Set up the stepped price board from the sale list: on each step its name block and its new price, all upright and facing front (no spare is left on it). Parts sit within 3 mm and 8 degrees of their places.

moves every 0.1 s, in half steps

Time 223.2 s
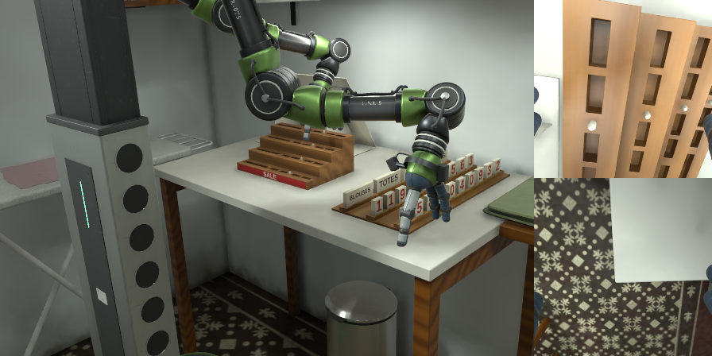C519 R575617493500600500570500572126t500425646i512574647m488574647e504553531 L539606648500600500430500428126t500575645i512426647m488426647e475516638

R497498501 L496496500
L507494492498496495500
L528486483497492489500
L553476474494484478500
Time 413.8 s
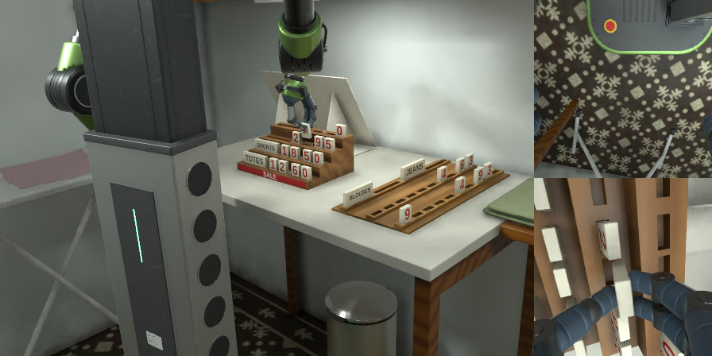C519 R526601650520596519571472565005t500489644i512511646m488512646e522535565 L431659572502600502434502425126t500575645i512426647m488426647e400546535

R502516496
hold
R500502496
hold
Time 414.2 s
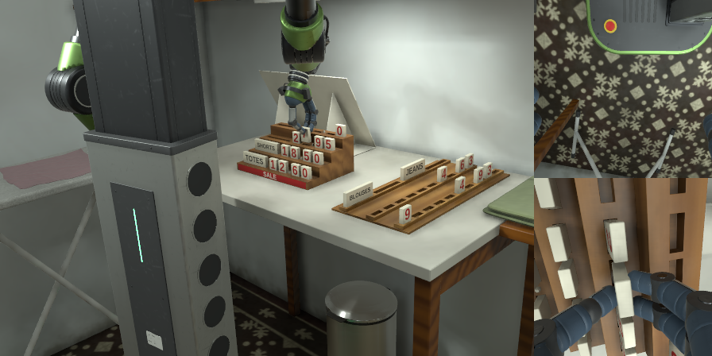C519 R526604650515598514572480567005t500489644i512511646m488512646e524531569 L431659572502600502434503425126t500575645i512426647m488426647e400546535

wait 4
R502498496
hold
Rt500525486m500475487
hold
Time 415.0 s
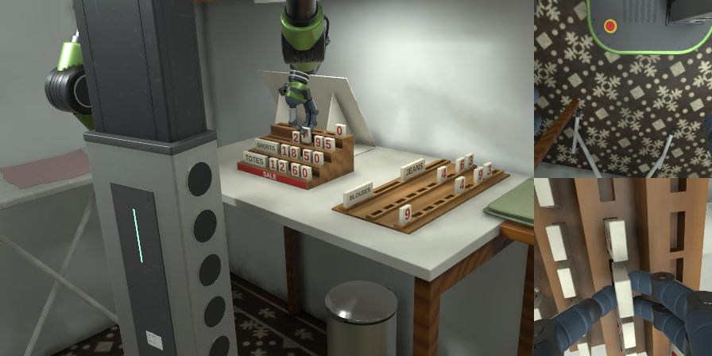C519 R526604650515598514572480567005t500489644i512511646m488512646e524531569 L431659572502600502434503425126t500575645i512426647m488426647e400546535

hold
R499500497
R499506497500502500500
R499510497499504502500
R500512496
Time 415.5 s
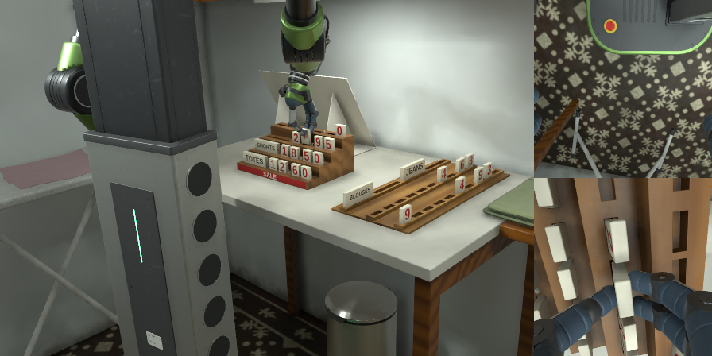C519 R526605650515598513573480566005t500489644i512511646m488512646e524531569 L431659572502600502434503425126t500575645i512426647m488426647e400546535

R502514496
R502514496
R501514498
R499512497
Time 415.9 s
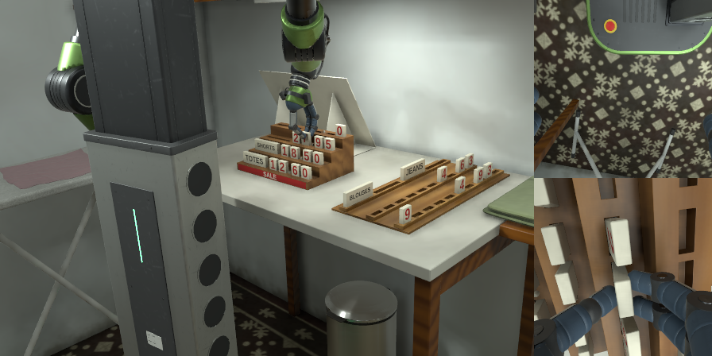C519 R526608650514598513573481565005t500489644i512511646m488512646e524531570 L431659572502600502434503425126t500575645i512426647m488426647e400546535

R499508497
hold
hold
hold
Rt500519491i500480491m500481491
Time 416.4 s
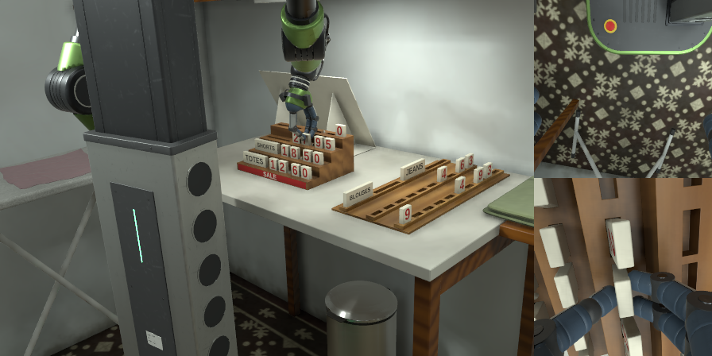C519 R526608650514598513573481565005t500489644i512511646m488512646e524530570 L431659572502600502434503425126t500575645i512426647m488426647e400546535

Rt500507497i500493497m500493497
Rt500499500i500501500m500501500
Rt500498500i500502500m500502500
Ri500502500m500502500
hold
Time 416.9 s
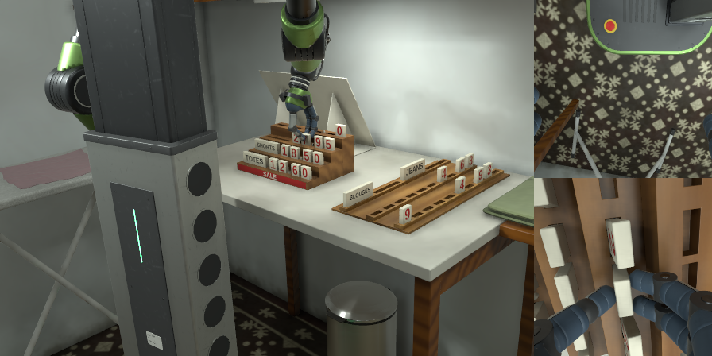C519 R526608650514598513573481565011t500486645i512514647m488514647e524530570 L431659572502600502434503425126t500575645i512426647m488426647e400546535

R501496498501500498500t500497500i500503500m500503500
R501486498504500497500t500492500i500507500m500506500
R499474497508500498500
R500462496519500494500t500495501
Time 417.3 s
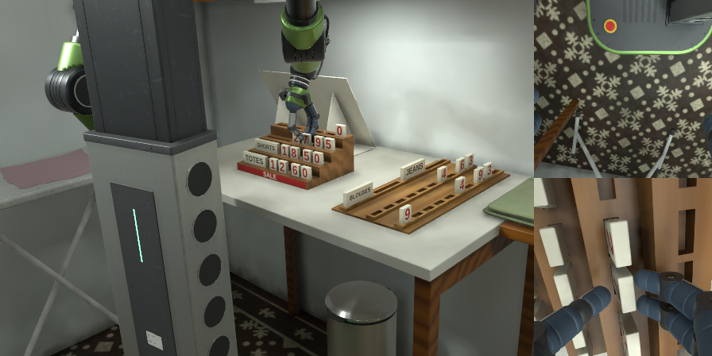C519 R526607650515598514573479565021t500480645i512519647m488519647e524532569 L431659572502600502434502425126t500575645i512426647m488426647e400546535

R499454493529500489500m500502500
R504446489537494486500
R514444483538488484500
R544446462533476486500
